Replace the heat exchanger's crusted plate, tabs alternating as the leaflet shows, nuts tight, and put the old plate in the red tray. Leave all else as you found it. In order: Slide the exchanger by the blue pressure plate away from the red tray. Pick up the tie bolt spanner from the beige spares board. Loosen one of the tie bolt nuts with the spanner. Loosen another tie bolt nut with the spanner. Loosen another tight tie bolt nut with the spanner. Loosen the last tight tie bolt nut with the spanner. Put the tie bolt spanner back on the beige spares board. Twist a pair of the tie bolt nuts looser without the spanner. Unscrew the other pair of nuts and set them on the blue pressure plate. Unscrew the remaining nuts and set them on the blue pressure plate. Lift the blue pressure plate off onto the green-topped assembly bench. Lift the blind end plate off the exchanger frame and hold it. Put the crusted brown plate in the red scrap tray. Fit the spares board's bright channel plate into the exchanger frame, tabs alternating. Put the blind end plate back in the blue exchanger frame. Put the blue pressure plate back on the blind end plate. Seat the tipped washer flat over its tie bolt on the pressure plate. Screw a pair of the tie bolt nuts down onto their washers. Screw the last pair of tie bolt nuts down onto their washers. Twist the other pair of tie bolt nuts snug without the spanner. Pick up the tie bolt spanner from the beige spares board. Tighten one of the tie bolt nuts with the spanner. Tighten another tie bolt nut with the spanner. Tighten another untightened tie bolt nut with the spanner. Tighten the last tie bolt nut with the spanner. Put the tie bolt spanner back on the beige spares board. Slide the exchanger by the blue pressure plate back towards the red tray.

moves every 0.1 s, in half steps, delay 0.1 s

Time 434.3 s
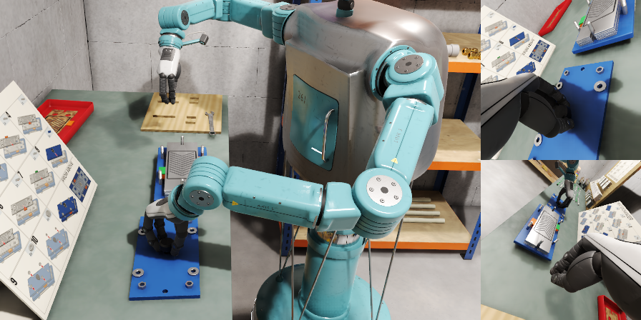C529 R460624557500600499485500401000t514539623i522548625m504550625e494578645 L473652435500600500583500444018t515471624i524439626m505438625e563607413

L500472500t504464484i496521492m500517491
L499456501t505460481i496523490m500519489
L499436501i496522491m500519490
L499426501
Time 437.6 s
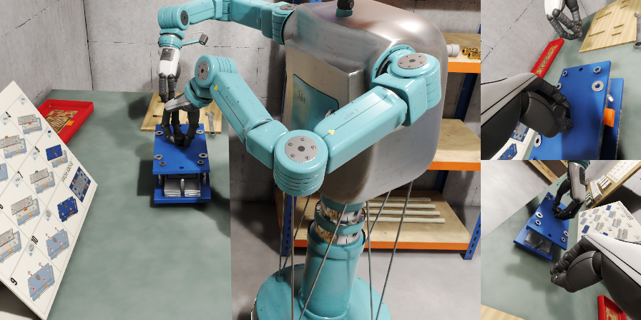C529 R459624557500600499485500401000t514539623i522549625m504550625e494577645 L473629505499600500583501444016t513470624i524440626m505437626e534602435

Ri500501500 L506510500
L501502501
L500498500
hold
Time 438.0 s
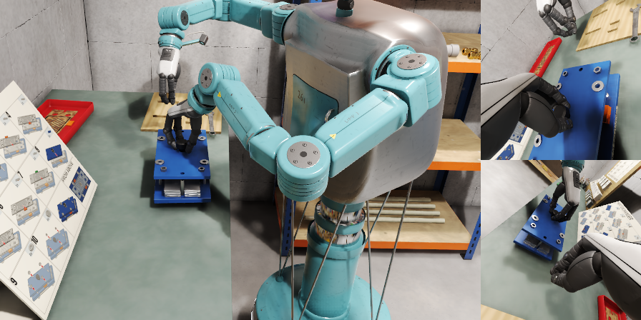C529 R459624557500600499485500401000t514539623i521548625m504550625e494577645 L474633505497600499582502443016t513470624i524440626m505437626e535604434

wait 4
Ri501502500
L504486501
hold
Ri500502500
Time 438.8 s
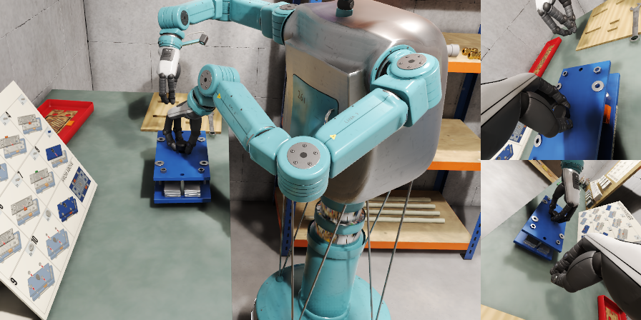C529 R459624557500600499485500401000t514539623i522548625m504550625e494577645 L474633505497600499582502443016t513470624i524440626m505437626e535604434

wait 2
L500488500
L500490500
L499492501
L501492501
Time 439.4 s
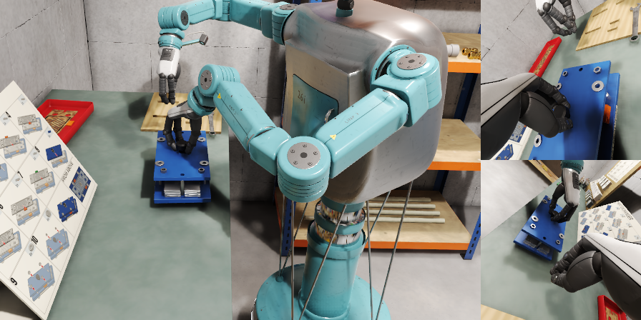C529 R459624557500600499485500401000t514539623i522548625m504550625e494577645 L474633505497600499582502443016t513470624i524440626m505437626e535605434

L501492501
Rt500503499 L501494501
L501496501
L501496501
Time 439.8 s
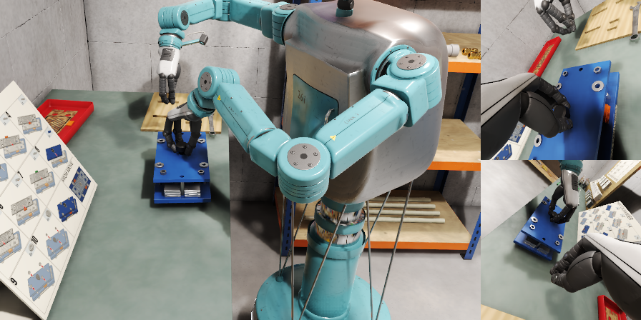C529 R459624557500600499485500401000t513539623i522548625m504550625e494577645 L474635505497600499582502443016t513470624i524440626m505437626e535605434

L501494499
L501494499
L501494501
L501494501
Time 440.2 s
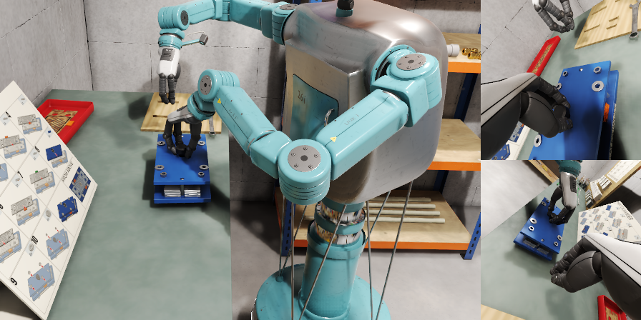C529 R459624557500600500485500401000t513539623i522548625m504550625e494577645 L474636505497600499582502443016t513470624i524440626m505437626e536606434

hold
Rt501503499
hold
hold
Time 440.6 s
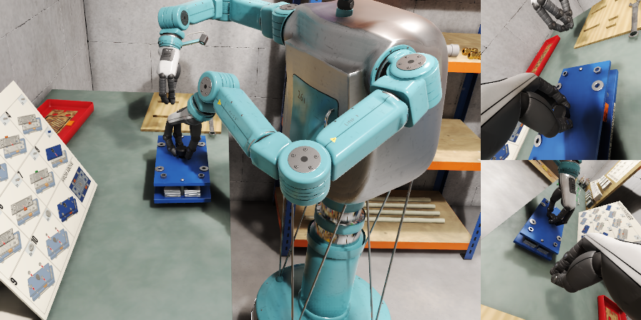C529 R459624557500600499485500401000t514539623i522548625m504550625e494577645 L474637505497600499582502443016t513470624i524440626m505437626e536606434

L501490501
L501494501
L501496501
L501496501
